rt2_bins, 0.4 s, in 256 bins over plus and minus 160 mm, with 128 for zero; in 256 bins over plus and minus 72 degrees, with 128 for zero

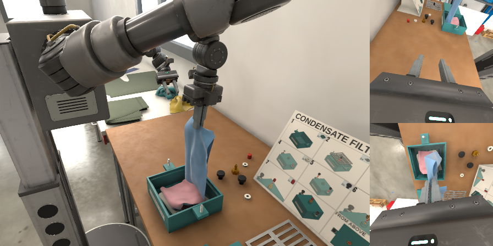R 371 -265 1107, -15 -3 -99, 97 20 -16, 4. L 487 239 1015, -2 -85 -53, -100 1 1, 40. Base. Camera 81 -813 1454, 36 80 -48, 91 -41 0

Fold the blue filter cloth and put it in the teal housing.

0 117 127 117 128 128 128 249 128 128 128 128 128 128 162 128 128 128
